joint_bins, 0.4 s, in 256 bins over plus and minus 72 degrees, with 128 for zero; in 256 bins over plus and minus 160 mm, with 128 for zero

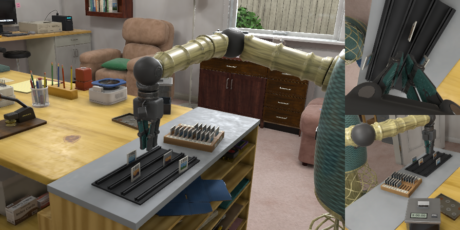R joints 102 4 83 89 103 85 -8, 667 244 103, -1 -1 -100, 100 3 -1, 10. Torso joints 483. Camera 123 1116 550, 44 -84 -32, -88 -48 3

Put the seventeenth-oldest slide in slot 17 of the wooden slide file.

126 118 127 118 127 126 129 23 128
